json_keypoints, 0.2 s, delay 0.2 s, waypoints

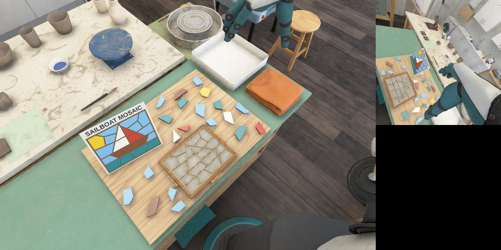R 295 -414 599, 0 0 -100, 100 0 0, 96, tips 15 -12 123, 21 106 124, 4 106 125, -13 107 122, -28 104 102. Base. Camera 343 -5 924, 12 -47 -87, -97 -23 -1
{"arm": {"points": [295.0, -414.2, 719.5, 236.8, -414.6, 599.6, 352.8, -414.3, 599.3], "thumb": [14.9, -12.0, 123.1], "index": [21.1, 105.6, 124.2], "middle": [3.9, 106.2, 125.3], "ring": [-12.5, 106.7, 121.6], "little": [-28.2, 104.4, 102.2]}, "base": [0.0, 0.0, 0.000]}

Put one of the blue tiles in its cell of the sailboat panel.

{"arm": {"points": [297.0, -415.2, 719.1, 238.9, -415.2, 599.2, 354.9, -415.2, 599.1]}, "base": [11.9, -5.1, 0.095]}
